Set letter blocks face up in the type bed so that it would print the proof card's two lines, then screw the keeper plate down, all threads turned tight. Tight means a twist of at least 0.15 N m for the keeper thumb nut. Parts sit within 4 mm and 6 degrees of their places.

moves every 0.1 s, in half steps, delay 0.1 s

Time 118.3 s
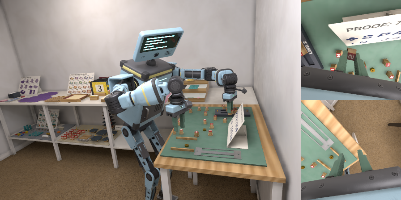C517 R523609475500600500426500433036e451572494 L617632571500600500434500425019e608582647

hold
hold
L504498517498472500500
L509496537498442500500
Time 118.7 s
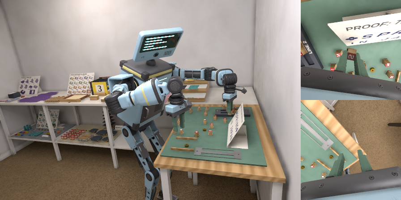C517 R523609475500600500426500433036e451572494 L617632572500600499440500420019e608582649

L515500552497418503500
L517504560497404505500
L519504561497400505500
L521506561497398505500
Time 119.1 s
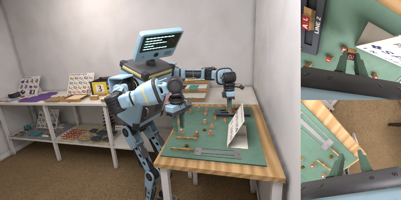C517 R523609475500600500426500433036e451572494 L621632584500600497504497400019e611584662

L523508560498398507500
L525506560498396507500
L528506555498398509500
L532504552498398509500
